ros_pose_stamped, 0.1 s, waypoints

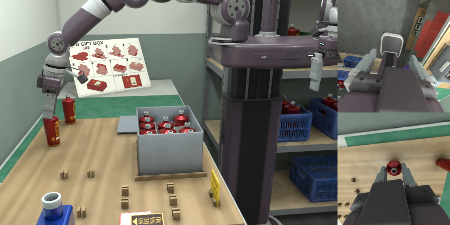R 110 -782 947, 2 -24 -97, -100 -8 0, 42. L 350 13 1072, 0 0 -100, 0 -100 0, 94. Base. Camera 1105 -514 1277, -94 11 -33, 12 99 0
right_pose: {position: {x: 0.1096, y: -0.7818, z: 0.9474}, orientation: {x: 0.730, y: -0.673, z: 0.088, w: 0.082}}
right_gripper: {position: 0.0425}
left_pose: {position: {x: 0.3504, y: 0.0127, z: 1.0718}, orientation: {x: -1.000, y: 0.000, z: 0.000, w: 0.001}}
left_gripper: {position: 0.0940}
base: {forward: 0.0000, left: 0.0000, turn_left: 0.000}

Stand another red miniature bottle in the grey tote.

right_pose: {position: {x: 0.1096, y: -0.7818, z: 0.9479}, orientation: {x: 0.730, y: -0.673, z: 0.088, w: 0.082}}
left_pose: {position: {x: 0.3508, y: 0.0130, z: 1.0716}, orientation: {x: -1.000, y: 0.000, z: -0.001, w: 0.001}}
base: {forward: -0.0009, left: 0.0000, turn_left: 0.000}
